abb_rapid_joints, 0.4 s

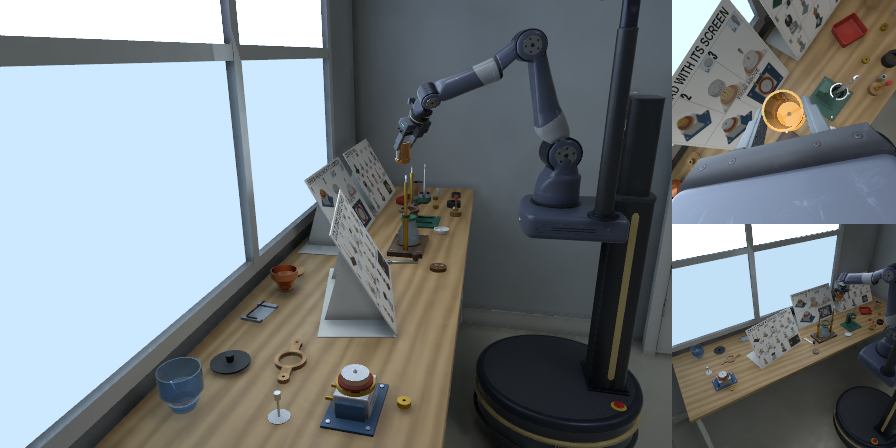R joints -11 25 85 -37 52 -110, 586 -4 1117, 44 -39 -81, -65 -76 1, 50. Torso joints 545. Base. Camera 298 1797 1420, 28 -91 -31, -96 -28 -4
MoveAbsJ [-11.0,25.4,84.8,-36.7,51.8,-109.7], vmax, fine, tool0;
g_MoveTo 49.7;
Set_torso [544.5];
Set_base [0.0,0.0,0.0];

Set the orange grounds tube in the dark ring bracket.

MoveAbsJ [-20.6,19.7,84.3,-32.6,55.0,-118.4], vmax, fine, tool0;
g_MoveTo 40.3;
Set_base [0.0,-0.2,0.0];
